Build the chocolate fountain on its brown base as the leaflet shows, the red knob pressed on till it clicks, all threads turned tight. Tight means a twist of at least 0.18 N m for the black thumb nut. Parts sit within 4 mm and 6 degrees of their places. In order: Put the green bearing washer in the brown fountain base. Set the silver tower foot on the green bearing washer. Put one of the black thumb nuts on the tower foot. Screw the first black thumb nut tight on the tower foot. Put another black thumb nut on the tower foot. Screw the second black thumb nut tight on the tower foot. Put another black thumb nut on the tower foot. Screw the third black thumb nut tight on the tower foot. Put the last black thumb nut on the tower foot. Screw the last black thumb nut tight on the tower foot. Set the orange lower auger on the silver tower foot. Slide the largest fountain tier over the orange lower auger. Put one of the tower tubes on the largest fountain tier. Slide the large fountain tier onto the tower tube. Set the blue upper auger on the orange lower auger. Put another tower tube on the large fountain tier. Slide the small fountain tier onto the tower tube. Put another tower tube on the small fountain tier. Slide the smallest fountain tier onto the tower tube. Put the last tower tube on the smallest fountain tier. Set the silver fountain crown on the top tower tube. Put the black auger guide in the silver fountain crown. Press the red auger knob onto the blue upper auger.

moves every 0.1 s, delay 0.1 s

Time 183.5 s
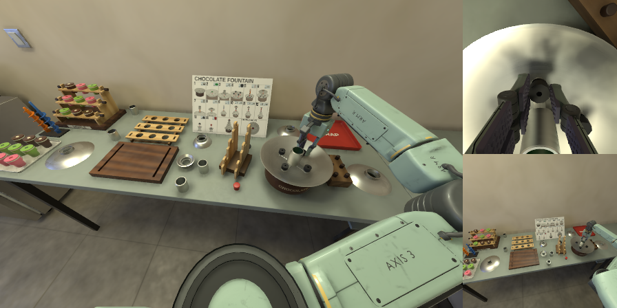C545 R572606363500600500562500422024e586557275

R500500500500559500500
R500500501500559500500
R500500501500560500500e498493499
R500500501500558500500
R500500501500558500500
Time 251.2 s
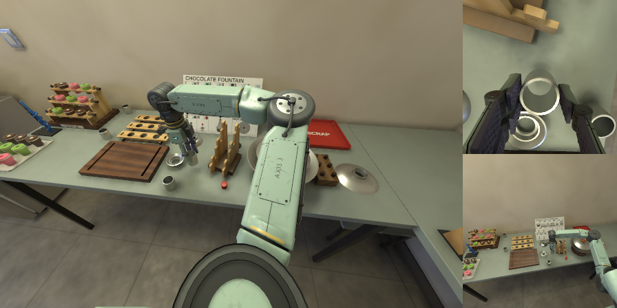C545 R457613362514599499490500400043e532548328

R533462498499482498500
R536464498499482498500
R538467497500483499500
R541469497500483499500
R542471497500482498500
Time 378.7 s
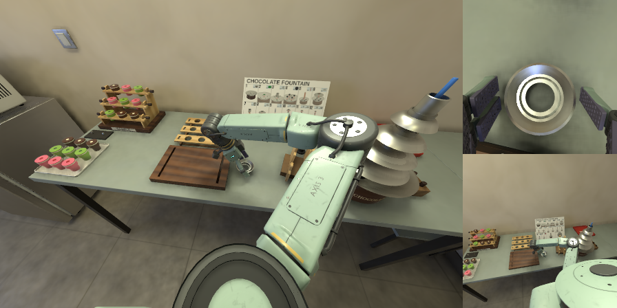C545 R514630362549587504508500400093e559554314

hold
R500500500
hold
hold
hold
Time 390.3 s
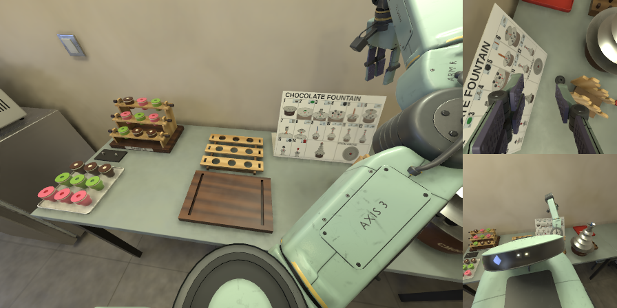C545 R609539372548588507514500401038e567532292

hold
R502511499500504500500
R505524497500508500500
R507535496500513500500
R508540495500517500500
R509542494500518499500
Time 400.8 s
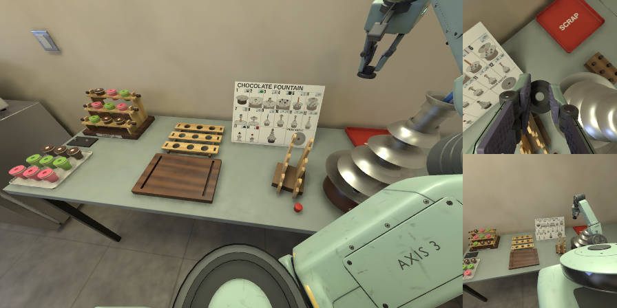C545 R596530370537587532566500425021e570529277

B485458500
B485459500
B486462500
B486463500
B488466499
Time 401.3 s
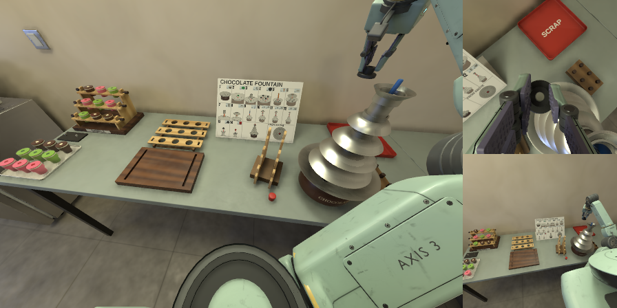C545 R596530370537587532566500425021e572529276

B489469499
B490472500
B491475500
B492478500
B493482500
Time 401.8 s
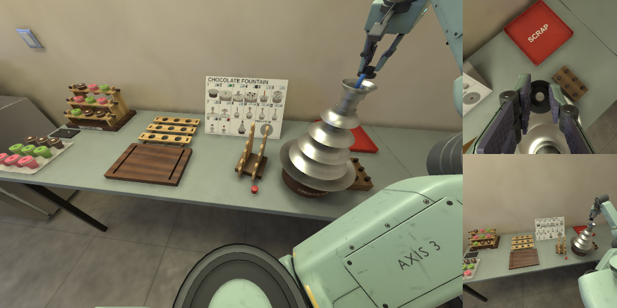C545 R596530370537587532566500425021e571529277

B495486500
B497490500
B498495500
hold
hold
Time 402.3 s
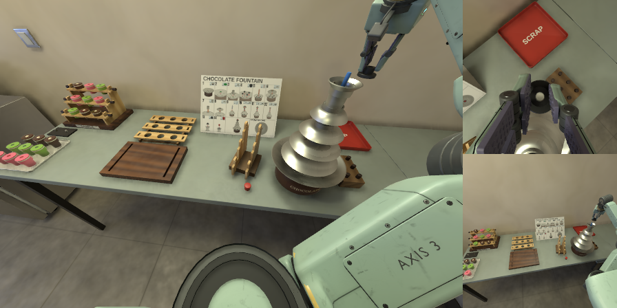C545 R596531370537587532566500425021e572529276

hold
hold
hold
hold
R494495496500497500500
R488490492500493500500
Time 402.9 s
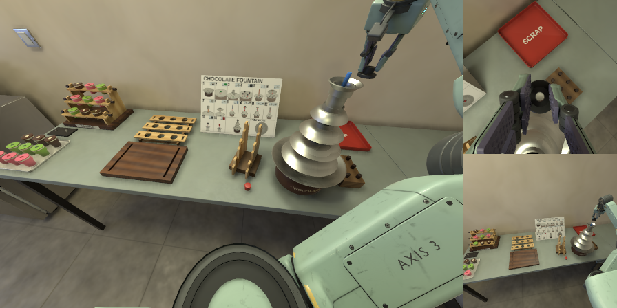C545 R596530370537587532566500425021e572529276

R482485487500489500500e504500489
R479483483500486500500e507505492
R477482479500485500500e507506491
R475483476500486500500e506506490
R474488478500486500500
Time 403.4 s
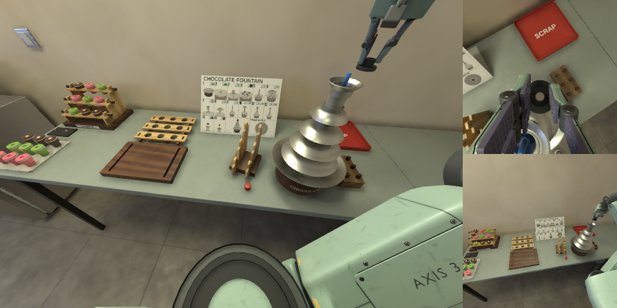C545 R587523362530587540580500440021e575530271

R477496484499487500500
R482501491499490501500
R487502494500493501500
R493501496500496500500
hold
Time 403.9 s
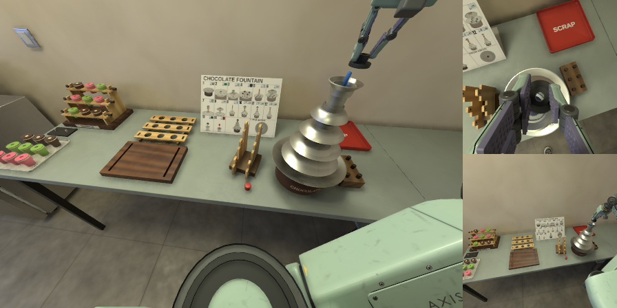C545 R576520354521586546591500458021e578533266

hold
hold
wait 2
R499499501
hold
hold
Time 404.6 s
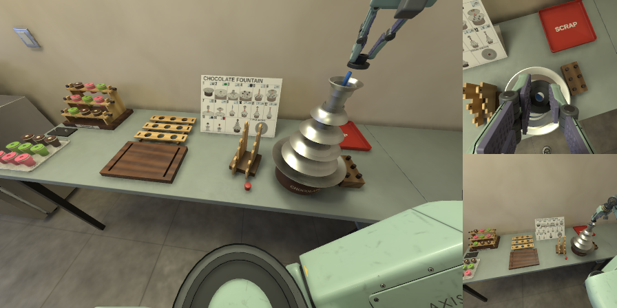C545 R575520354521586546591500459021e578533266

hold
R497502498500500501500
R494504496
R493504496499500501500
R493503496499500502500
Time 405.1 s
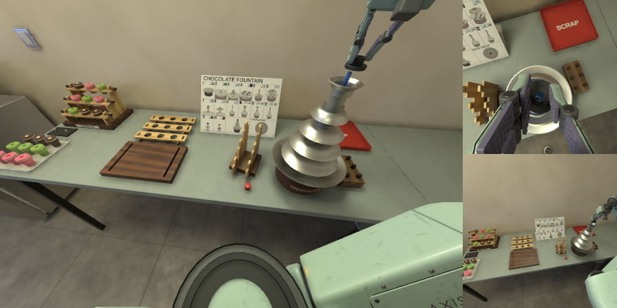C545 R573521353520587546591500459021e578533266

R496503498
R499504499
R500506500
R500507500
hold
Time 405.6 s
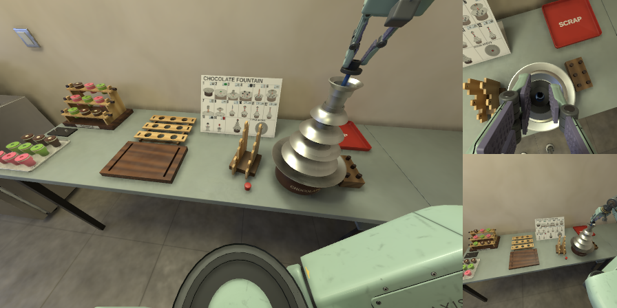C545 R571522352519587546591502459021e579534265

R501506501
hold
hold
R502500502499500500500
R504494503499500499500
R507491505
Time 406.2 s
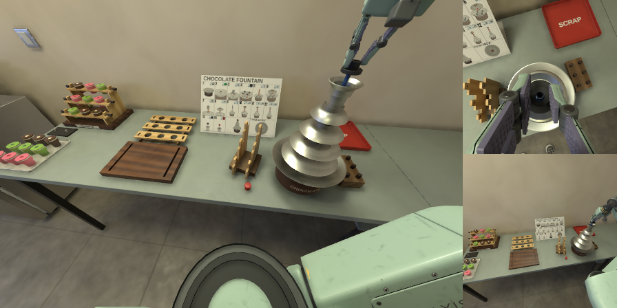C545 R572522352519587546591501459021e579534265

R509493504
R507497503501500499500
R503500502
hold
hold
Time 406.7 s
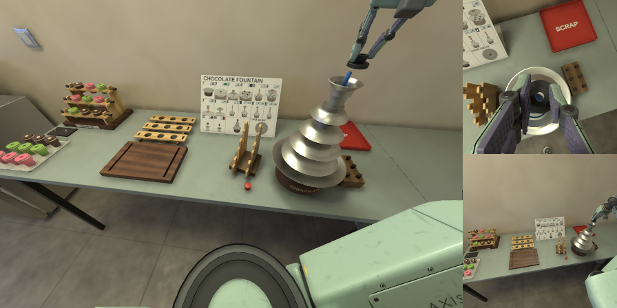C545 R575520354521587546591500459021e578533266

R494502497499500501500
R489505495
R491505497499500501500
R497505499
R500506500
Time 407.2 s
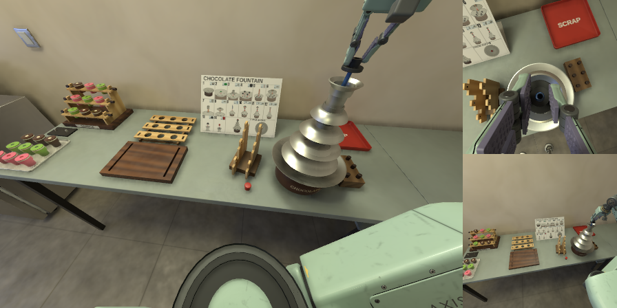C545 R572521353520587545591501459021e578533266

R500507500
hold
hold
hold
R500506499
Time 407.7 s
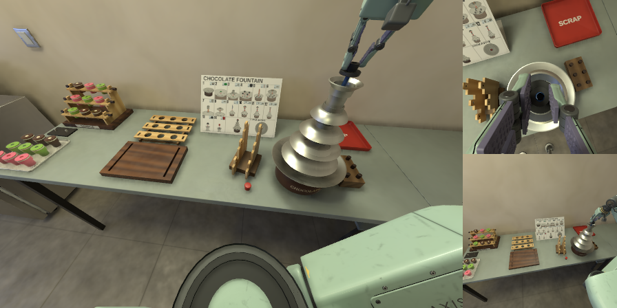C545 R572524353519587545591501459021e579535265

R500512499e505505492
R501512499e504502489
R500510500e502500490
R500509500
R500507500
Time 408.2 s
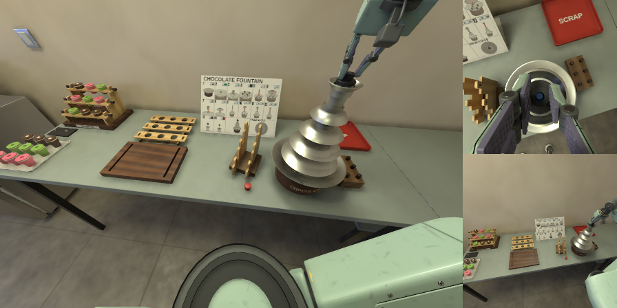C545 R572529353519587545591501459021e581536262

R500507500
R500507500
hold
hold
hold
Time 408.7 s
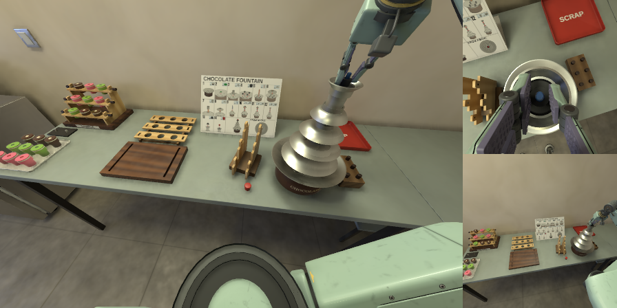C545 R572532353519587545591501459021e582538261

R500500500500500500512
hold
hold
hold
hold
hold
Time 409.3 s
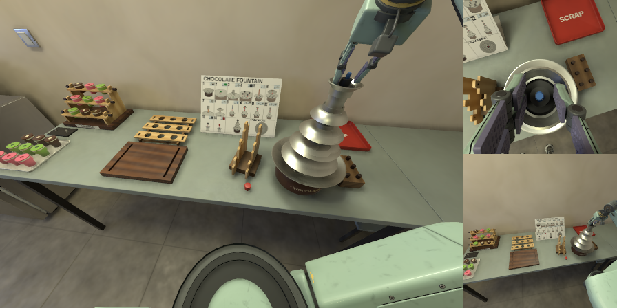C545 R572532353519587545591501459033e582538261

R500495498
R498485496500500499500e496493504
R495478489e495492505
R491477481e496494503
R490481481500501499509e497496501
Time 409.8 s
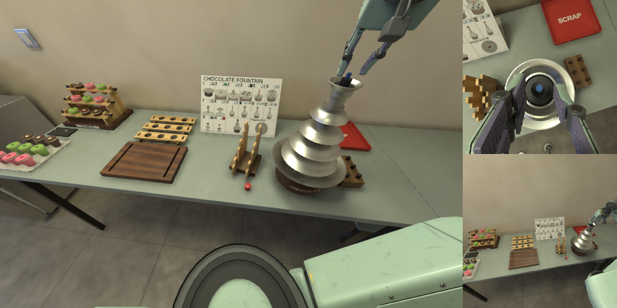C545 R570525349520587545591500459033e581536262

R492489489501503499500e499498502
R497497508502505499500e498499508
R504502530503506498500e493493513
R508505546503507498500e489490520
R508507551503508498500
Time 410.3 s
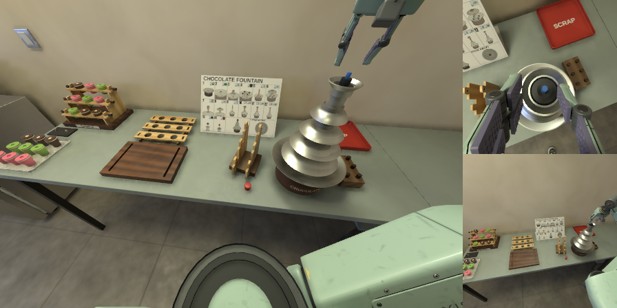C545 R569522353526585546588500452042e579533265

R508509554503508498500
R508511553503508499500
R508514553502509499500
R508517552502510499500
R505521550501511499500
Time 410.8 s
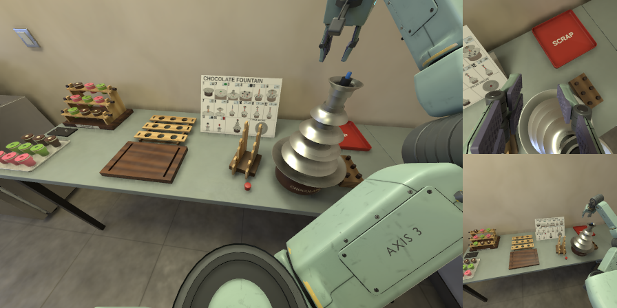C545 R573528382534583543579500438042e570530283

R503526546500514500500
R499532537500516501500
R495537526499517502500
R492538512498518503500e491516523
R489539501497518504500
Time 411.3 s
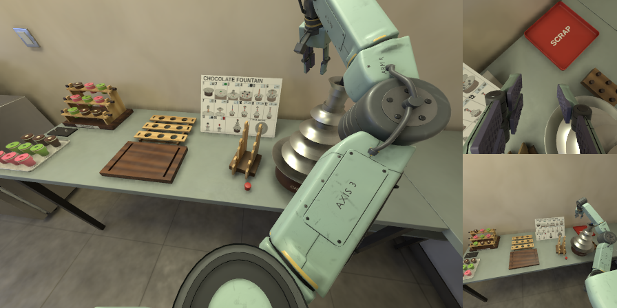C545 R573544401543585530558500418042e559534302

R486538493497518505500
R483536486498518506500
R482534481498518507500
R481531478498517507500
R479530475498517507500e511507493
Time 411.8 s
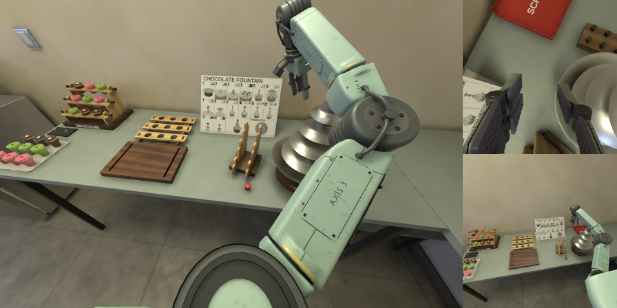C545 R565562396542590513530500405042e560542307

R478528472498518508500e510498488
R476524471499518508500e510496486
R475522470499518508500e511500487
R474519469500518508500e510495485
R474517469500518507500e510495484
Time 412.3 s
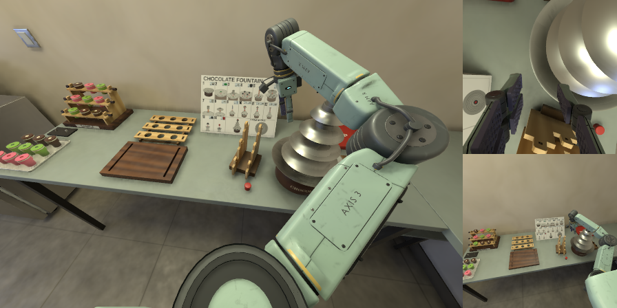C545 R551578379531595498494500400042e566543301

R474514469501518507500e511501486
R473512470501518507500e511503487
R474510470501519507500
R475508471501519506500
R476507472501519505500
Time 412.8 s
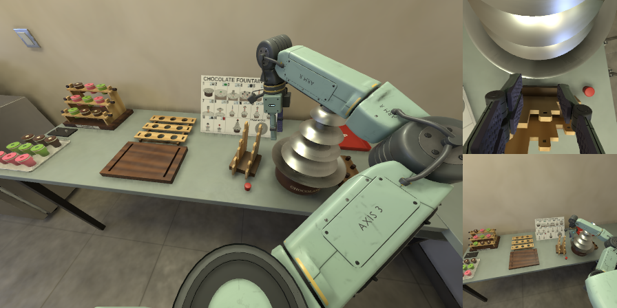C545 R538585363518598493461500408042e572543293

R477505473502519504500
R480503475501519503500
R481503476501519502500
R483502478501519502500e504499490
R485500479500519501500e504501492
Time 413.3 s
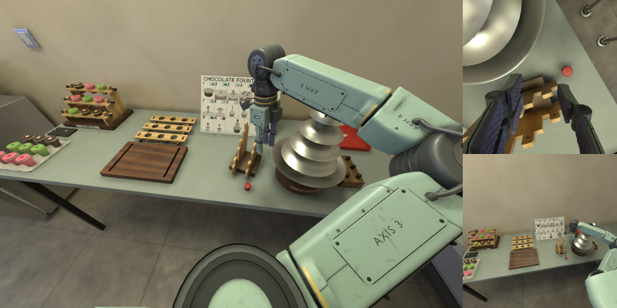C545 R526588349511599491431501427042e576542285

R488500481499519501500
R490499483499519500500
R492499485499519500500
R493499486498519500500
R495499487497519499500
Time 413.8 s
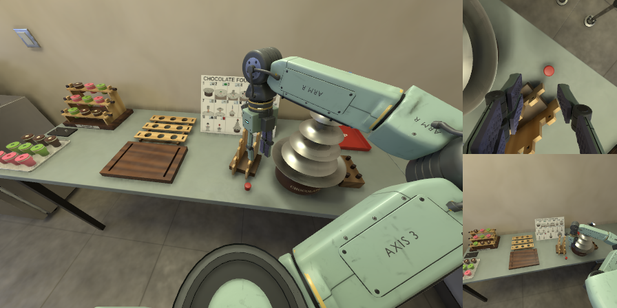C545 R521588340507599488412500453042e576539281

R496499488497518499500e502501497
R497498489497518500500e505508499
R498499490497519500500e503502496
R499499491497518500500
R499499491496518500500e501497493
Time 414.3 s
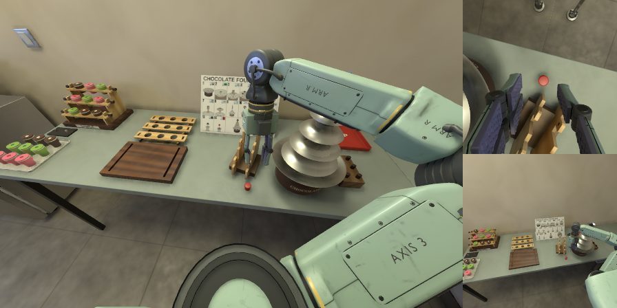C545 R519587333502598480400500491042e577538278

R500500491496518500500e505508497
R500500492496519500500e506509496
R501501492496519501500
R501501492497518501500
R501502492497518501500
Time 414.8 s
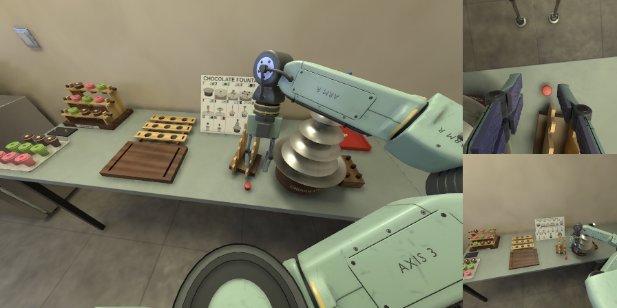C545 R519587329494597475403500523042e579539274

R500503492497518501500e506505489
R501504492497519502500
R501505493497519502500e507506486
R501506493497518502500e509514489
R500507493498518502500e509515487
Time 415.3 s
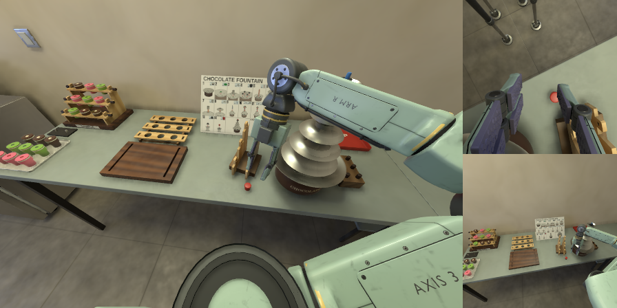C545 R519589324482595474417500555042e582540267

R500508493498519502500e506508482
R500508492498519501500e504502480
R501509493499519501500
R501510495499518502500
R501511495499519502500e508517482
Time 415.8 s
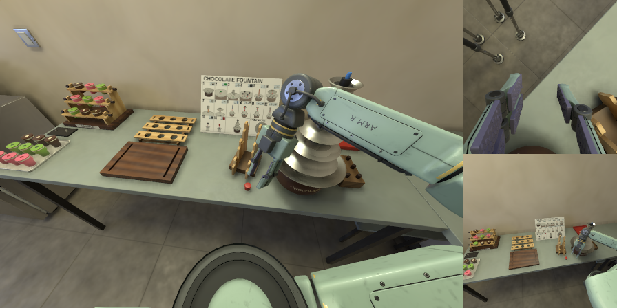C545 R519593320471593479441500581042e585544257

R500511496499518502500e509521483
R500512497499519502500
R500512499499519502500
R501512500500519502500
R501512501500518502500
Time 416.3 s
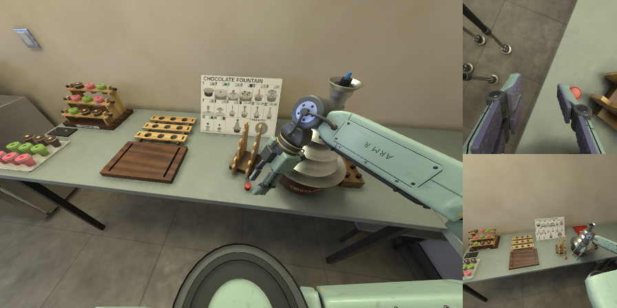C545 R520600318460591491477500597042e588550247

R501513503500518502500
R501513506500518502500
R501513508500519503500
R501513509500519503500
R501514512501519502500
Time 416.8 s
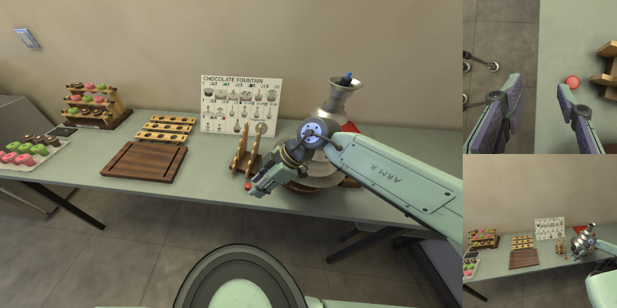C545 R520607321455589505513500599042e587550237

R501514514501519502500e499500495
R501515517501518503500e500500499
R501516519502517503500e499497503
R501512515501513501500e499495503
R501505507501506500500e499497502
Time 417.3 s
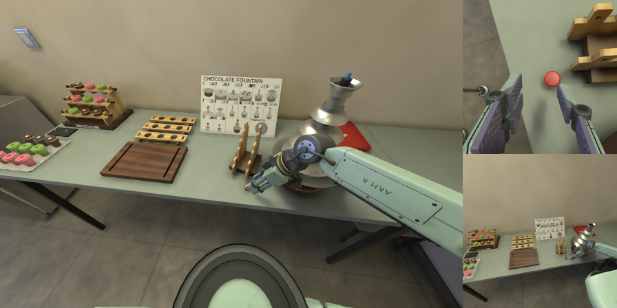C545 R520616330456587522545500590042e587549236

hold
hold
R500500500500500500500
R500502503500502500500
R500507509500505501500
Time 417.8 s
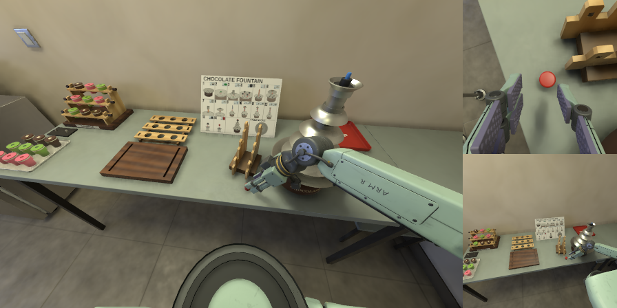C545 R521616331457587524548500588042e587548236

R501508510500506501500
hold
hold
hold
R497509502501500500500
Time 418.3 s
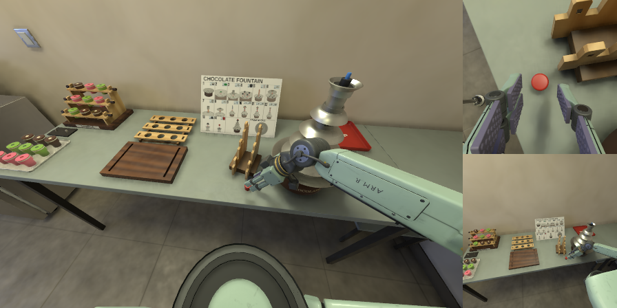C545 R521619334457587526553500585042e587548239

R494517504
R492521505
R493520505
R494516504
R496511502
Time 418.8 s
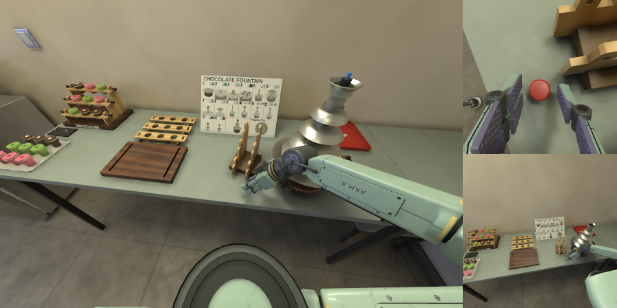C545 R518628336457586527553500585042e587549244

R498505501
hold
R500500500
R501500499500500499476
hold
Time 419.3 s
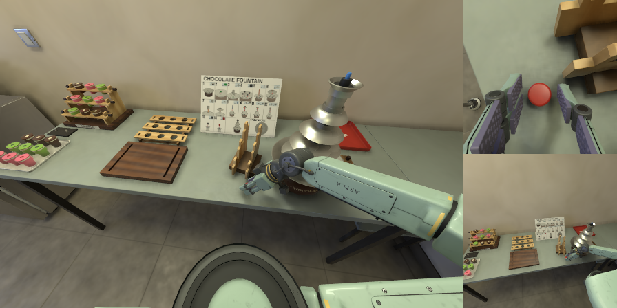C545 R517630337457586527553499585042e588549247

R500500500500500500500
hold
hold
hold
hold
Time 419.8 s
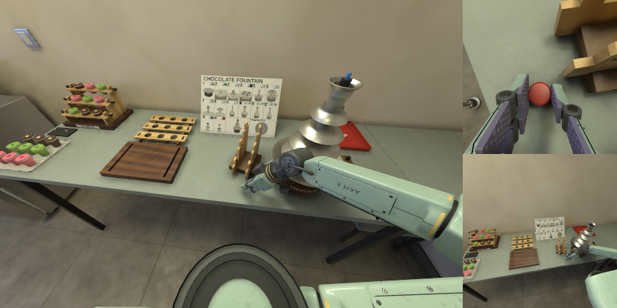C545 R517630337458587527553499585026e587548247

hold
R500500500500500500490
hold
hold
hold
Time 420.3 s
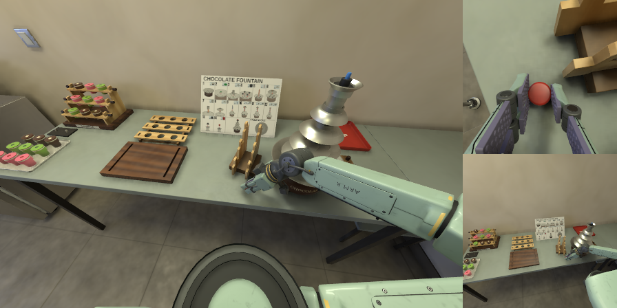C545 R517630337458587527553499585025e587549247

hold
R500490500
R500479500
R503469496e498497484
R507463493500499501500e498499477
R511457492501498502500e497499475
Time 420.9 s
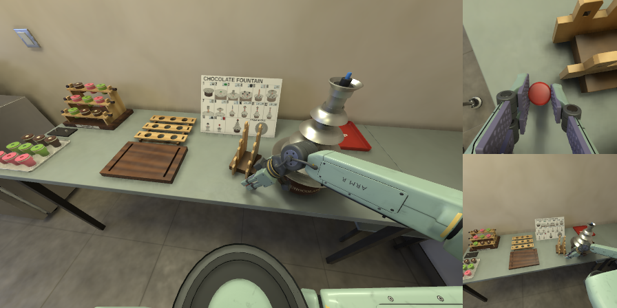C545 R517624336458587527553499585025e587547243

R512453493e497499476
R512450496501499502500
R510450501501500503500
R508450505
R507450507501500502500
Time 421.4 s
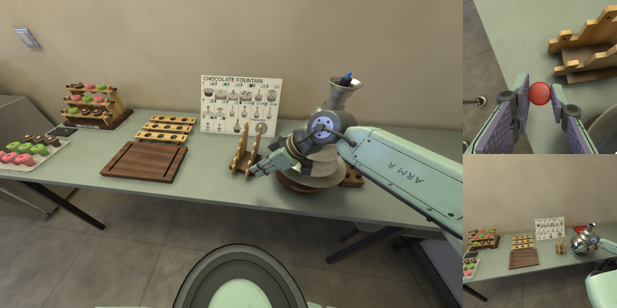C545 R523596333455585528552499585025e584545232

R506449508501501501500e500496509
R507449508500503500500e502499514
R510450510499504499500e501496519
R513453513498505498500e502498526
R517454515498506498500e503500530
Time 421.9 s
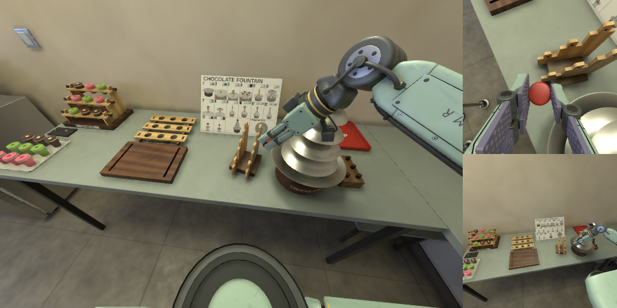C545 R527571337455584530554499584025e584541237

R521454516499506499500e502501531
R522456514500505499500e498495526
R524457512499505499500e496493526
R527456510499505498500e495493526
R530460509500505498500e494493524
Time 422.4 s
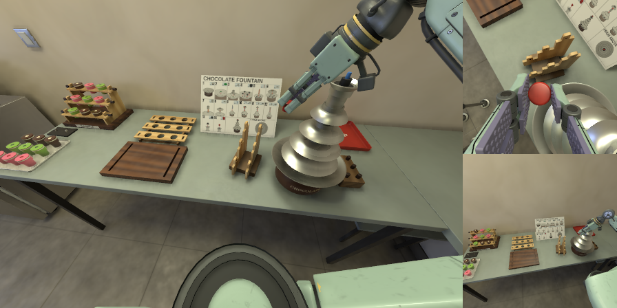C545 R537545344460586532562499578025e584539252

R535465509500506499500e493491520
R540470510500506500500e493491518
R543477510500506500500e493491515
R541484509501505500500
R533490508501504499500
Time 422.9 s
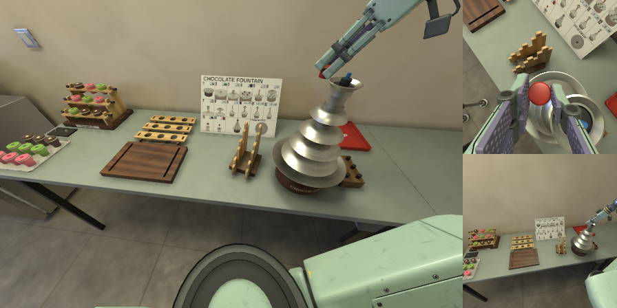C545 R558525349464587535570500571025e580535263

R523494506501503499500
R512498503
R504500501
hold
hold
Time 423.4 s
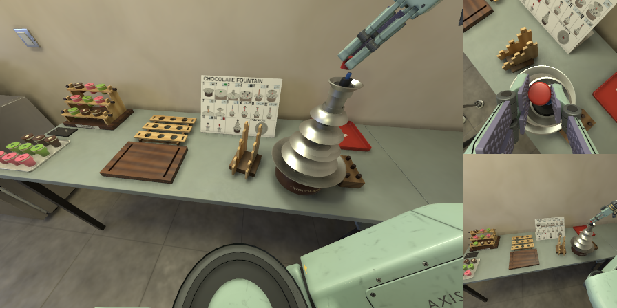C545 R569522352466586537573499568025e578533266

R505501501
R509503501
R510503501
R509503501
R505504500
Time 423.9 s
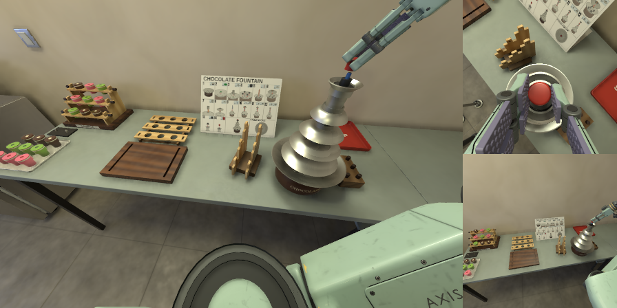C545 R572523352466586537573499568025e578533266

R502505500
R500505500
R500506500
R500506500
hold
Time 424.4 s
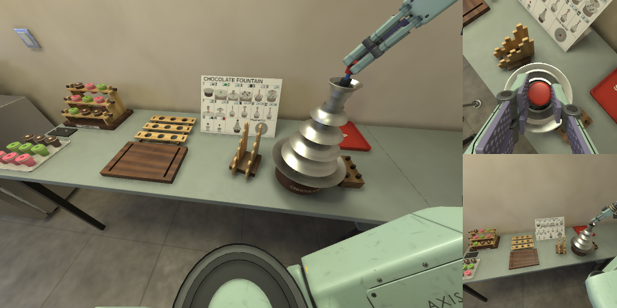C545 R573524352466586538573498568025e579535266

hold
R499499501
R497494501
R491492500
R487494499
